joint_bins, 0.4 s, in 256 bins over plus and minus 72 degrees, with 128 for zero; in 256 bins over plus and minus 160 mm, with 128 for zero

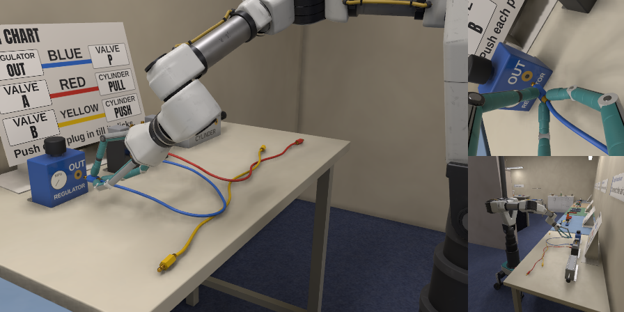R joints 98 -13 -115 77 -138 64 102, 653 264 52, 78 17 -60, -59 -12 -80, 11, tips 0 -17 200, 9 2 197, -9 2 197. Torso joints 316. Base. Camera -114 733 392, 62 -72 -31, -75 -66 1

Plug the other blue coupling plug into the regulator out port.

127 127 128 125 127 128 128 10 128 128 128 128 128 128 128 128 128 128 128 128 128
